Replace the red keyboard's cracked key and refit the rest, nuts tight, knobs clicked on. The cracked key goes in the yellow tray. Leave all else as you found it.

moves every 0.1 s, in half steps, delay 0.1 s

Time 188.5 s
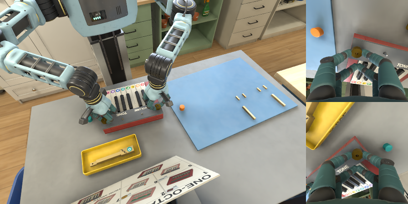C552 R448644343505599511412499547018t518484630i519518630m481505627r481495627e375571362 L496644358493599514409500459017t519516631i519482631m481496627r481506627e525584424

R513496487500640500500t501525488i500463478m500476484r500524484 L516498507500612500500
R509496488500626500500t501527487i500461476m500474482r500526482e500492500 L514498503500592500500
R506496490500606500500t501528485i499460474m500473480r500527480e502488500 L512498503500580500500
R500498504500496500500e506502498 L502498504500498500500
Ri499461474
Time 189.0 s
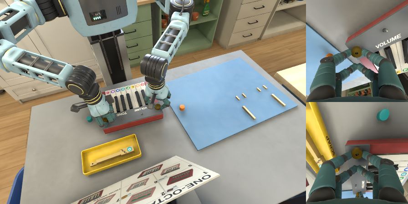C552 R451644340512599503480499598017t518484630i519517630m481505627r481495627e373570363 L499644359505599516405499532018t520516631i519482631m481496627r481506627e523582422

hold
L500498504
hold
hold
R492498498498514502500 L504498504500514500500
R492498494498536502500 L506498504500538500500
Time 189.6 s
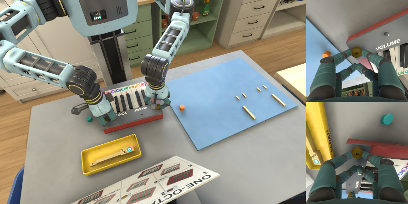C552 R451644341511599506461499592016t518485630i519517631m481505627r481495627e373571363 L499644359502599516401500517017t519516631i519483631m481496627r481506627e523582422

R490498490498556504500 L510498502500558498500
R488498489498566504500 L512496503498570498500
R486498489498568504500 L512498501498574498500
R486498489498568504500 L510498498500574500500
R486498491500558502500 L508498498500564500500
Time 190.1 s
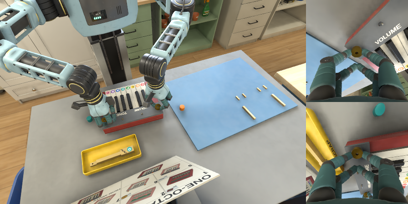C552 R451644339512599501495500600016t517485630i519517631m481505627r481495627e373571363 L500644358508599513415500552018t520516631i519482631m481496627r481506627e523581422

R498498504500488500500t502527486i499460473 L496498504500488500500
hold
hold
L498498506
hold
